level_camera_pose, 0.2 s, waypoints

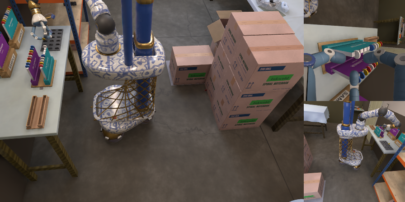R -611 974 1173, 32 60 -73, -44 -58 -68, 35, tips 0 -25 133, 22 13 133, -22 12 133. Base. Camera 1915, 4 80 59, 100 -6 0
R347743543532560427456442432035t500500500i500500500m500500500 B500500500

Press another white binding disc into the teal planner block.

R347742543531571437466447422035m500501501
